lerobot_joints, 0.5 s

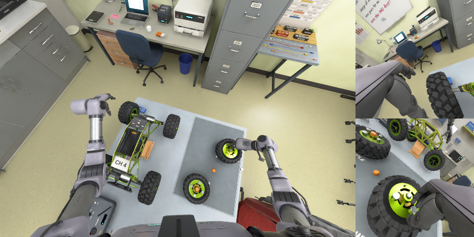R joints -4 35 69 77 -71 -100, 316 -445 862, 1 -1 -100, 29 96 -1, 25, tips 15 27 125, 22 67 125, 5 67 126, -11 41 66, -27 38 59. L joints 21 22 82 23 -67 -3, 592 424 1073, 0 0 -100, -100 0 0, 96, tips 15 12 123, 26 -105 124, 5 -106 125, -16 -106 122, -40 -102 103. Torso joints 686. Base. Camera 216 -2 1773, 36 -1 -93, -4 -100 0
{"right_j1.pos": -3.6, "right_j2.pos": 35.2, "right_j3.pos": 69.0, "right_j4.pos": 76.8, "right_j5.pos": -70.5, "right_j6.pos": -99.6, "right_grip.pos": 26, "right_thumb_x.pos": 15.2, "right_thumb_y.pos": 27.1, "right_thumb_z.pos": 124.5, "right_index_x.pos": 22.3, "right_index_y.pos": 67.3, "right_index_z.pos": 125.1, "right_middle_x.pos": 5.0, "right_middle_y.pos": 67.0, "right_middle_z.pos": 125.7, "right_ring_x.pos": -11.4, "right_ring_y.pos": 40.5, "right_ring_z.pos": 65.7, "right_little_x.pos": -27.1, "right_little_y.pos": 37.7, "right_little_z.pos": 59.1, "left_j1.pos": 21.5, "left_j2.pos": 21.6, "left_j3.pos": 82.2, "left_j4.pos": 22.6, "left_j5.pos": -67.2, "left_j6.pos": -3.1, "left_grip.pos": 100, "left_thumb_x.pos": 15.0, "left_thumb_y.pos": 12.0, "left_thumb_z.pos": 123.1, "left_index_x.pos": 25.9, "left_index_y.pos": -105.4, "left_index_z.pos": 124.4, "left_middle_x.pos": 5.0, "left_middle_y.pos": -106.2, "left_middle_z.pos": 125.3, "left_ring_x.pos": -16.1, "left_ring_y.pos": -106.3, "left_ring_z.pos": 121.7, "left_little_x.pos": -39.7, "left_little_y.pos": -102.0, "left_little_z.pos": 103.2, "t1.pos": 685.6, "forward.pos": 0.0, "left.pos": 0.0, "turn_left.pos": 0.0}

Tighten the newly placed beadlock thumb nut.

{"right_j1.pos": 18.8, "right_j2.pos": 22.3, "right_j3.pos": 44.7, "right_j4.pos": 37.6, "right_j5.pos": -101.0, "right_j6.pos": -157.9, "right_grip.pos": 17, "right_thumb_x.pos": 15.4, "right_thumb_y.pos": 32.6, "right_thumb_z.pos": 124.4, "right_index_x.pos": 22.3, "right_index_y.pos": 63.0, "right_index_z.pos": 125.1, "right_middle_x.pos": 5.0, "right_middle_y.pos": 61.0, "right_middle_z.pos": 125.7, "right_ring_x.pos": -11.5, "right_ring_y.pos": 40.5, "right_ring_z.pos": 65.8, "right_little_x.pos": -27.4, "right_little_y.pos": 38.0, "right_little_z.pos": 59.5, "left_j1.pos": 21.3, "left_j2.pos": 21.7, "left_j3.pos": 82.4, "left_j4.pos": 22.7, "left_j5.pos": -67.3, "left_j6.pos": -3.1, "left_grip.pos": 100, "left_thumb_x.pos": 15.0, "left_thumb_y.pos": 12.0, "left_thumb_z.pos": 123.1, "left_index_x.pos": 25.9, "left_index_y.pos": -105.4, "left_index_z.pos": 124.4, "left_middle_x.pos": 5.0, "left_middle_y.pos": -106.2, "left_middle_z.pos": 125.3, "left_ring_x.pos": -16.1, "left_ring_y.pos": -106.3, "left_ring_z.pos": 121.7, "left_little_x.pos": -39.7, "left_little_y.pos": -102.0, "left_little_z.pos": 103.2, "t1.pos": 685.6, "forward.pos": 0.1, "left.pos": -0.2, "turn_left.pos": 0.0}
